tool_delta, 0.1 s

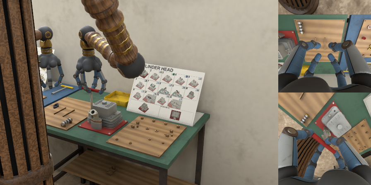R -248 591 1563, 0 100 0, 88 0 -48, 103, tips 0 -61 178, 15 0 178, 0 61 178, -13 0 178. L -494 617 1709, 0 100 0, -96 0 -28, 42, tips 0 31 179, 31 0 179, 0 -30 179, -31 0 179. Base. Camera 807, 0 36 93, 100 0 0

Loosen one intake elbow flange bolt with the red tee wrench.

R499500502500500500485t501529491i463500471m502459486r532500476 L500500500500500500501t500500500i500499500 B500500500
